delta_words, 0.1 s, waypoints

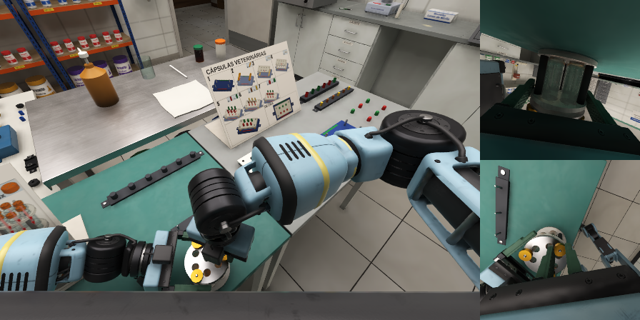R -34 460 156, 0 100 0, 94 0 -34, 21. L -75 501 152, 97 26 3, -3 -1 100, 94. Base. Head 0 47. Camera 562, 0 73 68, 100 0 0

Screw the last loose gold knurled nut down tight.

R up 1 cw 40 close 21 L left 1 tipaway 0 close 10 E501500
